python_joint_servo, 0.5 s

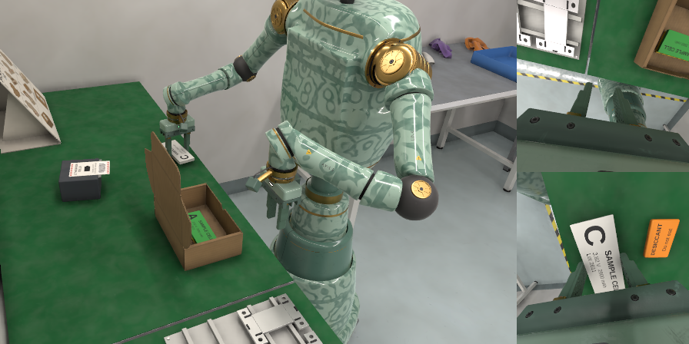R joints 5 42 -15 97 74 -105 -48, 357 -387 25, 0 0 -100, 99 12 0, 56. L joints 37 51 -47 124 107 -129 103, 353 247 181, -1 0 -100, -1 -100 0, 36. Torso joints 427. Base. Camera 869 977 880, -45 -71 -54, -87 49 7
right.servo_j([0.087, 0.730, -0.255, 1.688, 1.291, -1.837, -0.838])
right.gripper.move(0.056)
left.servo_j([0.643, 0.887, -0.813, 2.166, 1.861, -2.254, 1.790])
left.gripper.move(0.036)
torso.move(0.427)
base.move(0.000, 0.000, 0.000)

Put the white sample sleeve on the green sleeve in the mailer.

right.servo_j([0.086, 0.755, -0.239, 1.739, 1.349, -1.901, -0.788])
right.gripper.move(0.046)
left.servo_j([0.641, 0.886, -0.813, 2.165, 1.858, -2.252, 1.788])
torso.move(0.428)
